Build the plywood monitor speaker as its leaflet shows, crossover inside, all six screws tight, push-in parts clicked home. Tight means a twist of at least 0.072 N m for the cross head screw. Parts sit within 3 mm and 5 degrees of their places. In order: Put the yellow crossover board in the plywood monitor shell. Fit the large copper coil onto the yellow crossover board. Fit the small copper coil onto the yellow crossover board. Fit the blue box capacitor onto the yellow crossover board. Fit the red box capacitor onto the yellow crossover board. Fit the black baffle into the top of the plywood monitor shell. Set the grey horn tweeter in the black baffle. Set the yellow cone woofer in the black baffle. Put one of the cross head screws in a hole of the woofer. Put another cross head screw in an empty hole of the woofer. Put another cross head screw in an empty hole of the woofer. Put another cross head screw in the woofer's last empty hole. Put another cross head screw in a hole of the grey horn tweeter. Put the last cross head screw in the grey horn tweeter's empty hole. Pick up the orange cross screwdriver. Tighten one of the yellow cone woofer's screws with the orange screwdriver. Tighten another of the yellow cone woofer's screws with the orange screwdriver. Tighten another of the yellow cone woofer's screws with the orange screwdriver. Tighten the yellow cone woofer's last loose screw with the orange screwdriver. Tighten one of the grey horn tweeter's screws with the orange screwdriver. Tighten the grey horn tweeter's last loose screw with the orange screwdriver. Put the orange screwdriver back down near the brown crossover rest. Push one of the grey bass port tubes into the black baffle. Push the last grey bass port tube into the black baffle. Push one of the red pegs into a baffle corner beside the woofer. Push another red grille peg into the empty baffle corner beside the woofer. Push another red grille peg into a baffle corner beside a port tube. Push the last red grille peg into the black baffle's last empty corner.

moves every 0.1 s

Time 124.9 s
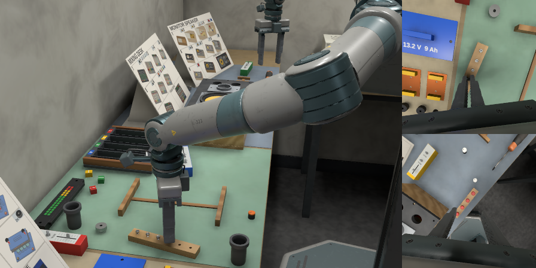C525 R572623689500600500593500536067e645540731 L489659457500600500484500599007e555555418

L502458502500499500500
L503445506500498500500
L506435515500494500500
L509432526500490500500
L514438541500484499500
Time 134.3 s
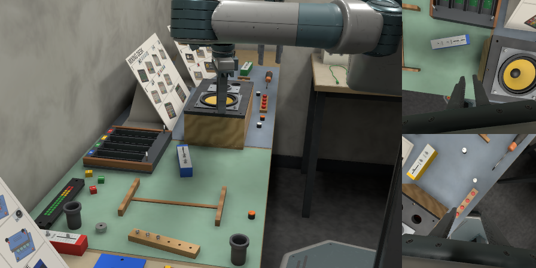C525 R572623690499600500593501536067e645540731 L521628573500600501486499599020e503543491

L474507426499466500500e520504422
L474507426499466500500e525505424
L475507426499466500500e530508425
L474506426499466500500e534507429
L474508426499466500500e537507434
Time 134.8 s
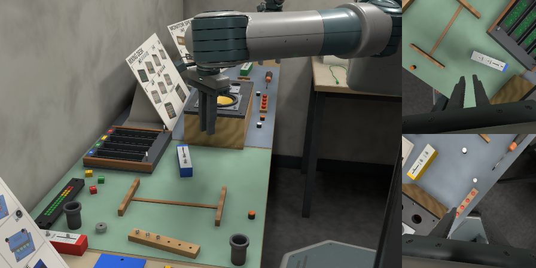C525 R572623689499600500593501536067e645540731 L510632541500600500439500579020e516546457

L474508426500466500500e540505439
L474507427500465500500
L474507426499465501500
L474508426499465501500
L474507426499466500500
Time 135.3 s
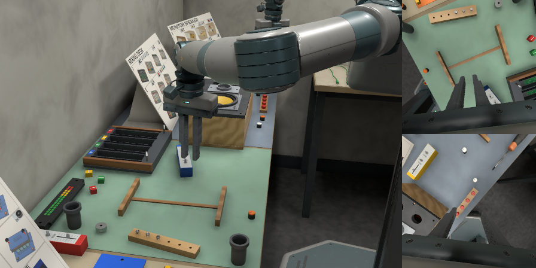C525 R572623689500600500593500536067e645539731 L498636505500600501406500533020e535549433

L474507427499466500500
L475508427499466500500
L475510427499466501500
L475513428499466501500
L476517433499468501500
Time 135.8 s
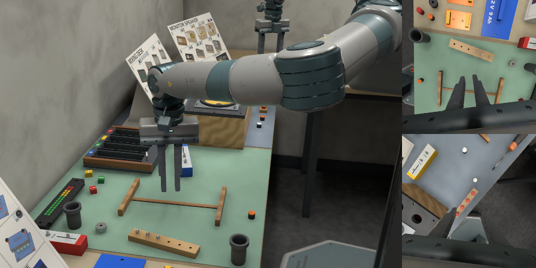C525 R572623689499600500593500536067e645539731 L488640474500600500402500483020e550552421

L479522440500472501500
L485525457500480501500
L491524473499488501500
L496516488
hold
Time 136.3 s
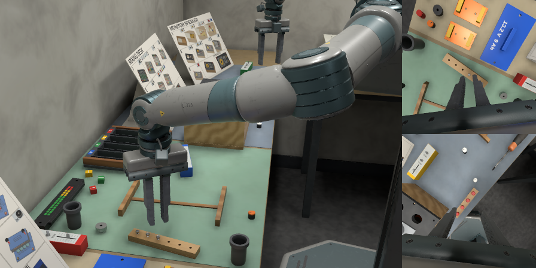C525 R572623689500600500593500536067e645539731 L483650459500600500408500460020e553554419

L501501500
L501499501500500500500
hold
hold
L500507502
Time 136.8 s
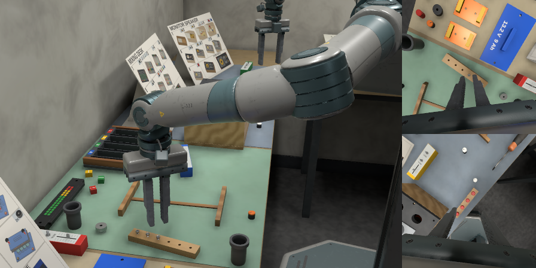C525 R572623689500600500593500536067e645539731 L483650459500600500408500460020e553554419

L500516502e491501505
L500522502e489501507
L500523501
L501519501
L501515500
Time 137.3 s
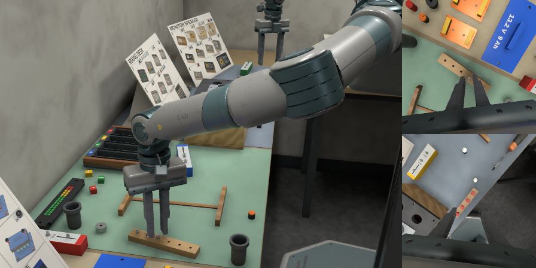C525 R572623689500600500593500536067e645540731 L482659459500600500408500460020e550555422

L501509500
hold
hold
hold
L501498500500499500480
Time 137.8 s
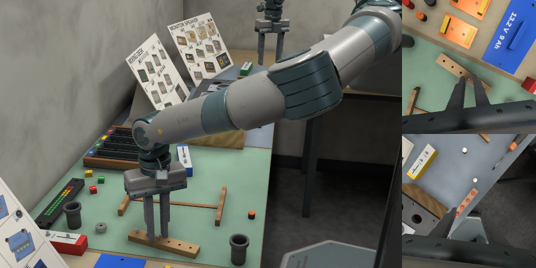C525 R572623689500600500593500536067e645540731 L482661459500600500408500460015e549555422

hold
hold
L501499500
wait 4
L501499502
hold
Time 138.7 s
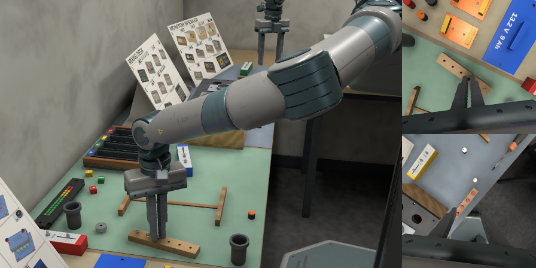C525 R572623689500600500593500536067e645540731 L483661459500600500409500459008e549555422

hold
hold
L502488500
L502475500
L502458502
L503446506
